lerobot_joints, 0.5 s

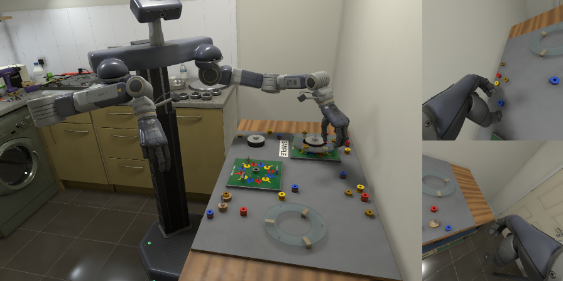R joints 52 96 -77 111 67 -85 66, 494 -185 241, -1 0 -100, 99 -11 -1, 40, tips 15 19 124, 24 75 125, 6 75 125, -10 40 65, -21 39 59. L joints 65 76 -69 70 70 -67 0, 591 447 165, -1 0 -100, -100 0 1, 41, tips 15 -19 124, 24 -75 125, 6 -75 125, -10 -40 65, -21 -40 59. Torso joints 613. Base. Camera 1269 -397 707, -80 40 -45, 47 88 -6
{"right_j1.pos": 51.5, "right_j2.pos": 96.4, "right_j3.pos": -77.1, "right_j4.pos": 110.9, "right_j5.pos": 66.9, "right_j6.pos": -84.9, "right_j7.pos": 66.0, "right_grip.pos": 42, "right_thumb_x.pos": 15.1, "right_thumb_y.pos": 19.5, "right_thumb_z.pos": 124.1, "right_index_x.pos": 23.6, "right_index_y.pos": 74.8, "right_index_z.pos": 125.1, "right_middle_x.pos": 5.9, "right_middle_y.pos": 74.9, "right_middle_z.pos": 125.0, "right_ring_x.pos": -9.6, "right_ring_y.pos": 40.0, "right_ring_z.pos": 65.3, "right_little_x.pos": -21.1, "right_little_y.pos": 39.0, "right_little_z.pos": 58.9, "left_j1.pos": 64.9, "left_j2.pos": 76.2, "left_j3.pos": -69.4, "left_j4.pos": 69.9, "left_j5.pos": 69.7, "left_j6.pos": -67.2, "left_j7.pos": -0.2, "left_grip.pos": 42, "left_thumb_x.pos": 15.2, "left_thumb_y.pos": -19.1, "left_thumb_z.pos": 124.0, "left_index_x.pos": 23.6, "left_index_y.pos": -74.8, "left_index_z.pos": 125.2, "left_middle_x.pos": 5.8, "left_middle_y.pos": -75.0, "left_middle_z.pos": 125.0, "left_ring_x.pos": -9.9, "left_ring_y.pos": -40.3, "left_ring_z.pos": 65.2, "left_little_x.pos": -21.5, "left_little_y.pos": -39.5, "left_little_z.pos": 59.1, "t1.pos": 613.5, "forward.pos": 0.0, "left.pos": 0.0, "turn_left.pos": 0.0}

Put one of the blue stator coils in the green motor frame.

{"right_j1.pos": 31.4, "right_j2.pos": 86.6, "right_j3.pos": -92.7, "right_j4.pos": 99.6, "right_j5.pos": 49.6, "right_j6.pos": -80.6, "right_j7.pos": 81.2, "right_grip.pos": 45, "right_thumb_x.pos": 15.1, "right_thumb_y.pos": 17.5, "right_thumb_z.pos": 124.0, "right_index_x.pos": 23.3, "right_index_y.pos": 75.9, "right_index_z.pos": 124.9, "right_middle_x.pos": 5.9, "right_middle_y.pos": 76.6, "right_middle_z.pos": 124.9, "right_ring_x.pos": -9.6, "right_ring_y.pos": 40.1, "right_ring_z.pos": 65.5, "right_little_x.pos": -20.8, "right_little_y.pos": 38.7, "right_little_z.pos": 59.1, "left_j1.pos": 57.3, "left_j2.pos": 70.0, "left_j3.pos": -69.2, "left_j4.pos": 49.0, "left_j5.pos": 70.9, "left_j6.pos": -55.5, "left_j7.pos": -15.2, "left_grip.pos": 46, "left_thumb_x.pos": 15.2, "left_thumb_y.pos": -17.0, "left_thumb_z.pos": 124.0, "left_index_x.pos": 23.3, "left_index_y.pos": -76.7, "left_index_z.pos": 124.9, "left_middle_x.pos": 5.8, "left_middle_y.pos": -76.0, "left_middle_z.pos": 124.9, "left_ring_x.pos": -9.9, "left_ring_y.pos": -40.2, "left_ring_z.pos": 65.4, "left_little_x.pos": -21.3, "left_little_y.pos": -39.6, "left_little_z.pos": 59.0, "t1.pos": 609.3, "forward.pos": 0.0, "left.pos": -0.1, "turn_left.pos": 0.0}
